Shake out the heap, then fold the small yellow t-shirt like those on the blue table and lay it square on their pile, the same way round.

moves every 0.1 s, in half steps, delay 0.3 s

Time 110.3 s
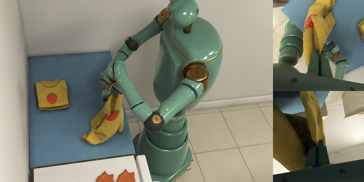C548 R509876547533527410594499535003e526843657 L503825531499598521421486560003e547795466

R485466526521502506500 L499488482503480496500e512496490
R485464528523502506500 L499488480503478496500
R485460530525504506500e457430527 L500490478503478496500
R483456530525504506500e458428523 L502492478501478496500
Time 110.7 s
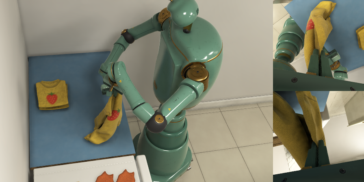C548 R506869552530542414595498532003e518834664 L503822528499597522413488549003e549793464

R483452530525502506500 L502494476501478496500
R483450530525502506500 L500496478503478496500
R481446529527502509500 L500498478503476496500
R481446527527502509500 L501500480503476496500
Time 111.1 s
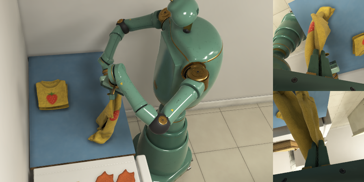C548 R502860558525558422596497528003e510819669 L503821523498597523406490534003e552791461

R482444525527504507500 L501500482503478496500
R482444523525504506500 L501502484503478494500
R482444521525502506500 L500502488503476494500
R483446517525502506500 L500500490501476496500
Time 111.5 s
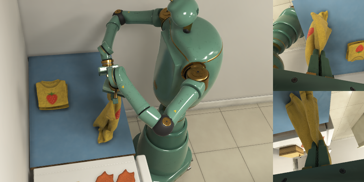C548 R498849564519573434597497525003e504805670 L503821519496597525402492517003e556791459

R486446514525504506500 L499500492501478496500
R486450514525504506500 L499500494503480496500
R486452512523502508500 L499500494503480496500
R488456510521502506500 L499498496502480498500
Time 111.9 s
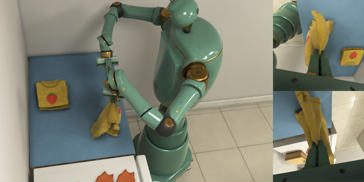C548 R494837568514584448598498522003e500791667 L502821516496597525400495501003e558790457

R490458509519502505500 L498496498502482498500
R489462506519502505500 L498496498500484498500
R491466507517502505500 L498498498501486496500
R493470505515502505500 L498498500503486496500
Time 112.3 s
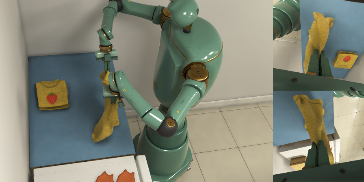C548 R491828570509592461598499520003e499779662 L502821515494596527401497486003e559789457

R493474505513502504500 L498498500502488498500
hold
R500494500 L500498500500498500500
hold
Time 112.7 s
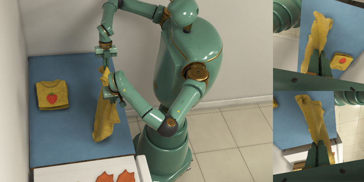C548 R489821571505596472598500518003e499771658 L501821515493596527403500477003e559789456

hold
hold
hold
hold
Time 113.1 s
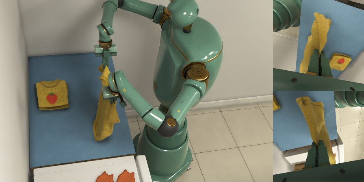C548 R489821571505596473598500518003e499770657 L501821515493596527403500476003e559789456

hold
L502498502
R502492500e502490500 L502490502e500490500
R502478500e504480499 L502476500e504474501
R502462500e504470499 L502464500e506458501
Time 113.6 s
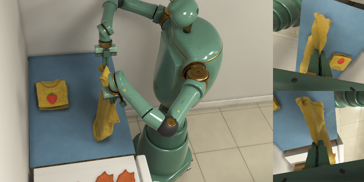C548 R489821571505596473598500518003e499770657 L501821515493596527403500476003e559789456

R502452500e506464499 L502454500e506448503
R502446502e506458499 L502446500e504442503
R500448500e506458499 L502448500e504446503
R502456500e504464499 L502456500e504454503
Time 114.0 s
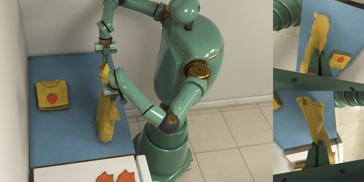C548 R489814571505596473598500518003e500764657 L501814515493596527403500476003e560781457

R502460500e504464499 L500458500e504456503
R500458500e504462499 L500458500e504454503
R500454500e504458499 L502454500e504452503
R500454500e504458499 L502454500e506450501
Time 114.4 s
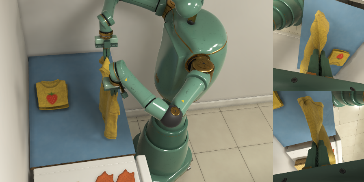C548 R489804571505596473598500518003e501756657 L501804515493596527403500476003e560770457

R502456500e504458499 L500454500e504452503
R502454500e504458499 L500454500e504450503
R502452500e502456498 L500452500e504450503
R500454500e502458498 L500452500e504450501
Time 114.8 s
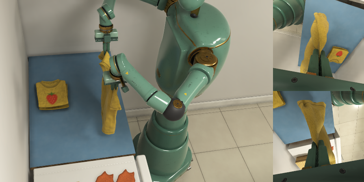C548 R489794571505596473598500518003e502747656 L501794515493596527403500476003e561760458

R500460500e502462498 L502460500e504456501
R500472500e500472498 L502472500e504464501
R502486500e500490500 L500486500e502480500
Re500498500
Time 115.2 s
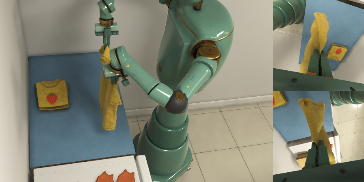C548 R489785571505596473598500518003e502738656 L501785515493596527403500476003e562749458

hold
hold
hold
hold
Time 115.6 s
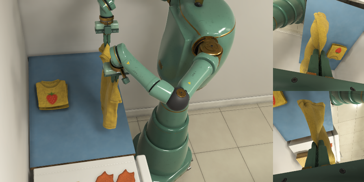C548 R489784571505596473598500518003e502737656 L501784515493596527403500476003e562747458

L502498500
hold
hold
hold
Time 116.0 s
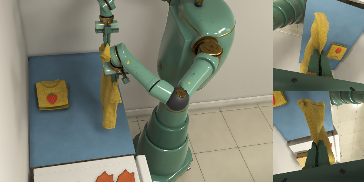C548 R489783571505596473598500518003e502737656 L501783515493596527403500476003e562747458

hold
hold
hold
hold
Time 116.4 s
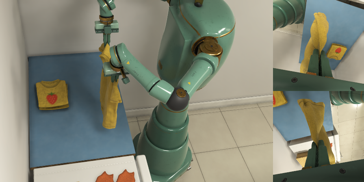C548 R489783571505596473598500518003e502736656 L501783515493596527403500476003e562747458

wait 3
R494498499502500500500 L497498493498500500500
R488498498506498501500 L492498487496502499500
R485498495508496501500 L489498482494502499500
R485498495508496501500 L487500480492502499500
R487498496506498501500 L489500482492504499500
R488498498506498503500 L492498485494504499500
R494500499 L495498491496500499500
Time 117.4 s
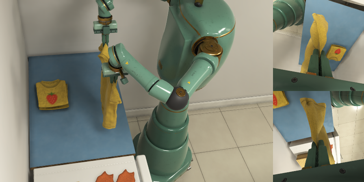C548 R487783570505597477598500520003e502735652 L499783512494597524403500477003e561746459

R498500500
hold
hold
hold
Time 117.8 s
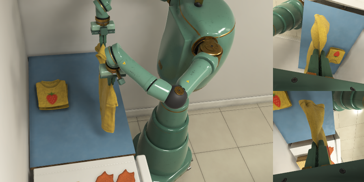C548 R484783570504598480598500521003e502735650 L497783509495598520402500479003e560745460

hold
hold
hold
R500454500 L502456500
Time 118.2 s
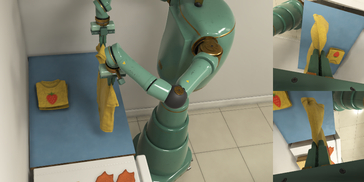C548 R484783570504598480598500521003e502735650 L497783509495598520402500479003e560745460

R496432499 L498432500
R479520494500500500500 L478520496
R469614493 L466614494
R502530500 L500532500
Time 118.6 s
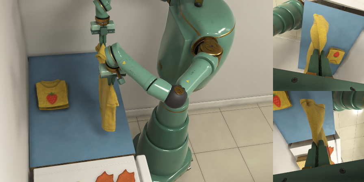C548 R484777570504598480598500521003e502730649 L497778509495598520402499479003e559741460

R541406509 L541406509
R521466506 L522466504
R478590496 L478590496
R486534498 L488534498
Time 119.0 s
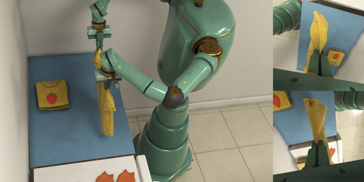C548 R481782569505598480598499521003e502732650 L494783509495598521402500478003e560743460

R524414504 L524412504
R515464505 L516466503
R486588498 L486590498
R484578497 L484578497
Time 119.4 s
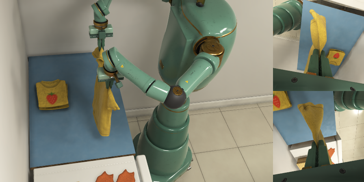C548 R482782569505598480598500521003e502732650 L495782509495598520402500478003e560743460

R502490500 L502488500
R515456505 L518456503500500500500
R521476506
hold
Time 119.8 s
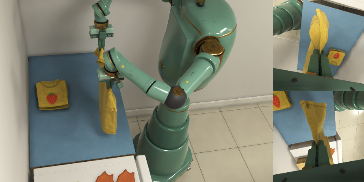C548 R482788569504598480598500521003e501737649 L495788509495598520402500479003e559747460

L498500500
hold
hold
L504498501
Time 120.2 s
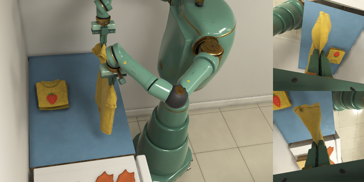C548 R485783570504598480598500521003e502735650 L498783510495598520402499479003e560746460

hold
hold
hold
hold
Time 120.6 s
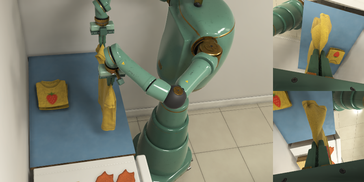C548 R484783570504598480598500521003e501735650 L497783509496598520402500479003e560746460

hold
hold
hold
hold
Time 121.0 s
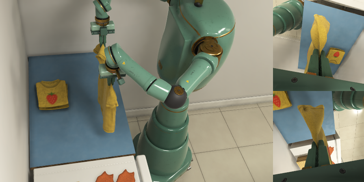C548 R484783570504598480598500521003e501735650 L497783509496598520402500479003e560746460

hold
hold
hold
hold
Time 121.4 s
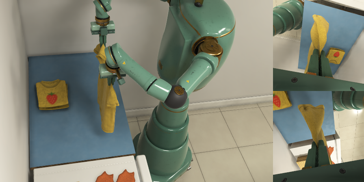C548 R484783570504598480598500521003e501735650 L497783509496598520402500479003e560746460

hold
hold
hold
hold
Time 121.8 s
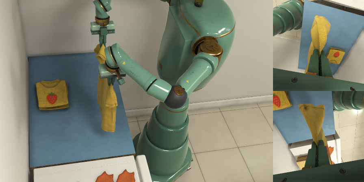C548 R484783570504598480598500521003e501735650 L497783509496598520402500479003e560746460

hold
hold
hold
hold
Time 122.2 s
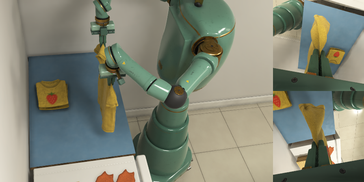C548 R484783570504598480598500521003e501735650 L497783509496598520402500479003e560746460

hold
hold
hold
hold
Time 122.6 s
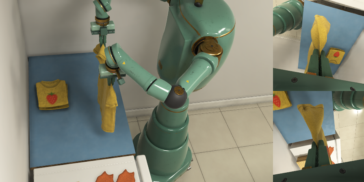C548 R484783570504598480598500521003e501735650 L497783509496598520402500479003e560746460

hold
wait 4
B502501500
B507501500
B512502500
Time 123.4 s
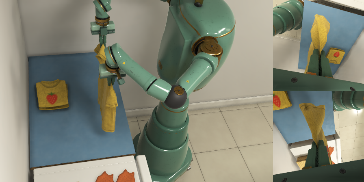C548 R484783570504598480598500521003e501735650 L497783509496598520402500479003e560746460

B516503500
B519504500
B522505500
B524505500
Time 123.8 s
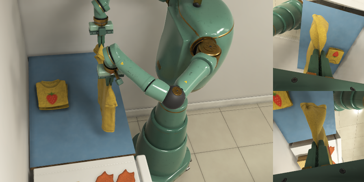C548 R480783568504598480598500521003e497735648 L493783508495598520402500479003e555746458

B524505500
B524505500
B523505500
B520504500
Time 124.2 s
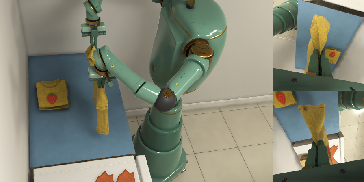C548 R471783564504598480598500521003e488735644 L484783503495598520402500479003e546746454

B517503500
B513502500
B508502500
hold
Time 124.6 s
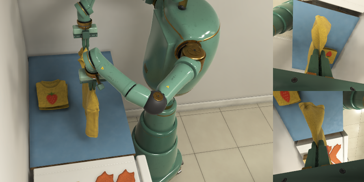C548 R463783561504598480598500521003e480735641 L476783500496598520402500479003e538746451

hold
hold
hold
hold
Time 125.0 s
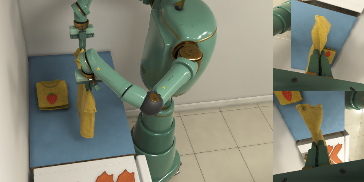C548 R461783560504598480598500521003e478735640 L474783499496598520402500479003e536746450

hold
hold
hold
hold
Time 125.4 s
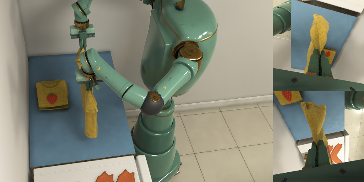C548 R461783560504598480598500521003e478735640 L474783499496598520402500479003e536746450

hold
hold
hold
hold
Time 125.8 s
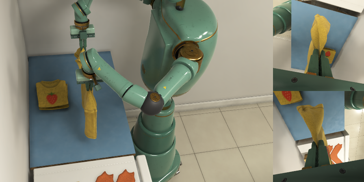C548 R461783560504598480598500521003e478735640 L474783499496598520402500479003e537746450

hold
hold
hold
hold
